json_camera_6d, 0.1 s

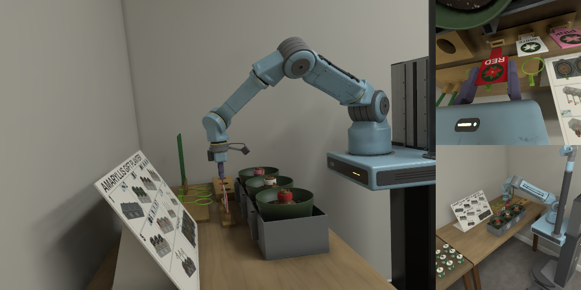R 15 109 1033, 10 99 12, 7 12 -99, 49. Base. Camera 369, -9 -99 -12
{"arm": {"position": [0.015, 0.109, 1.033], "rotation": [0.993, -0.103, 0.055, 0.067, 0.115, -0.991], "gripper": 0.049}, "base": [0.000, 0.000, 0.000]}

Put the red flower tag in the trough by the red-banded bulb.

{"arm": {"position": [0.014, 0.104, 1.032], "rotation": [0.993, -0.103, 0.055, 0.067, 0.115, -0.991], "gripper": 0.045}, "base": [0.000, 0.000, 0.000]}
